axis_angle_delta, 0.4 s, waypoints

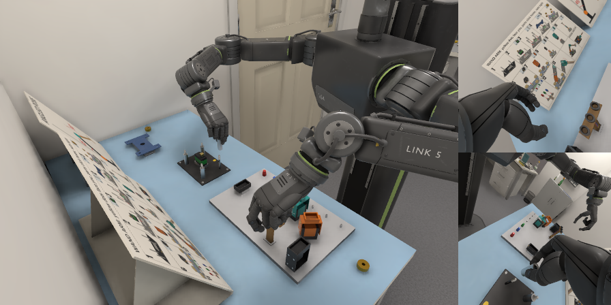R 474 -34 108, 0 0 -100, -38 93 1, 1, tips 13 31 105, 13 51 105, 6 37 55, -8 36 49, -18 35 44. L 474 338 153, 0 0 -100, -100 1 0, 33, tips 13 -16 104, 20 -62 105, 6 -62 106, -8 -34 55, -18 -33 50. Base. Camera 634 656 557, -21 -79 -57, -96 29 -4

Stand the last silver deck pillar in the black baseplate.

right position: 0.4 -0.6 -1.7; rotation: -0.35 -0.94 0.00 0.5; gripper: 0.0; thumb: 0.1 0.8 -0.3; index: 0.1 -0.8 -0.3; middle: 0.0 0.0 0.1; ring: 0.0 -0.1 0.0; little: 0.0 0.0 0.0
left position: 0.0 0.0 0.0; thumb: 0.0 0.0 0.0; index: 0.0 0.0 0.0; ring: 0.0 0.0 0.0; little: 0.1 0.0 -0.1
base: 0.0 0.0 0.0
